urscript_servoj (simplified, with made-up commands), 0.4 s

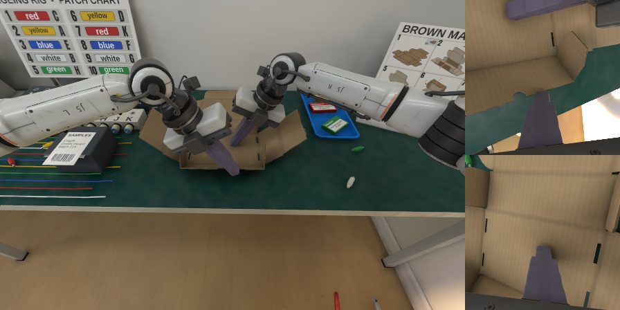R joints 80 24 -83 71 -85 68 -132, 578 -32 817, 9 42 -90, -5 -90 -43, 0. L joints 80 30 -80 101 -86 69 -115, 439 -21 863, -2 -50 -87, -6 -87 50, 0. Torso joints 277. Base. Head -3 49. Camera 146 -4 1244, 66 -3 -75, -5 -100 0
right: servoj([1.3960, 0.4119, -1.4507, 1.2394, -1.4904, 1.1873, -2.3003])
right: rq_move(255)
left: servoj([1.3966, 0.5286, -1.4028, 1.7669, -1.4970, 1.1984, -2.0136])
left: rq_move(255)
set_torso([0.277])
set_base([0.000, 0.000, 0.0000])
set_head([-0.0505, 0.8488])

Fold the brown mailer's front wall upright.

right: servoj([1.3838, 0.4019, -1.4584, 1.2239, -1.4911, 1.1860, -2.3063])
left: servoj([1.4199, 0.4813, -1.3800, 1.6346, -1.4682, 1.2266, -2.0928])
